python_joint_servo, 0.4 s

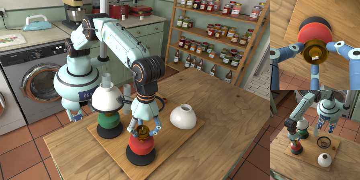R joints 5 44 49 1 78 -97, 631 -60 152, 0 0 -100, -2 100 0, 51, tips 0 -33 146, 29 17 147, -29 16 146. Torso joints 223. Base. Camera 931 -365 633, -62 53 -58, 63 77 4
arm.servo_j([0.095, 0.759, 0.852, 0.017, 1.357, -1.693])
arm.gripper.move(0.051)
arm.move_thumb(0.000, -0.033, 0.146)
arm.move_index(0.029, 0.017, 0.147)
arm.move_middle(-0.029, 0.016, 0.146)
torso.move(0.223)
base.move(0.000, 0.000, 0.000)

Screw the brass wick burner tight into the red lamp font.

arm.servo_j([0.095, 0.759, 0.852, 0.017, 1.357, -1.645])
arm.gripper.move(0.033)
arm.move_thumb(0.000, -0.026, 0.144)
arm.move_index(0.020, 0.011, 0.144)
arm.move_middle(-0.019, 0.011, 0.144)
